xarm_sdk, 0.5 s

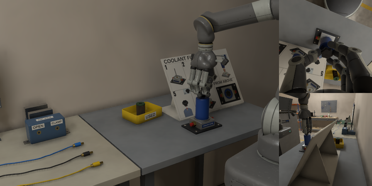R 511 -200 166, 1 0 -100, -9 100 0, 33, tips 0 -24 174, 30 15 174, 0 32 178, -30 15 175. Camera -318 885 607, 72 -62 -31, -66 -75 -3
arm.set_servo_cartesian([511.3, -199.8, 165.8, 180.0, 0.3, -174.7])
arm.set_gripper_position(183)
arm.move_thumb(0.0, -24.4, 174.3)
arm.move_index(30.3, 14.5, 174.3)
arm.move_middle(0.0, 31.6, 178.2)
arm.move_ring(-30.3, 14.9, 174.6)

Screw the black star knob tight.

arm.set_servo_cartesian([509.2, -196.3, 165.9, 180.0, 0.2, -228.9])
arm.set_gripper_position(103)
arm.move_thumb(0.0, -16.2, 171.9)
arm.move_index(30.3, 19.1, 175.8)
arm.move_middle(0.0, 18.3, 175.4)
arm.move_ring(-30.3, 19.6, 176.4)
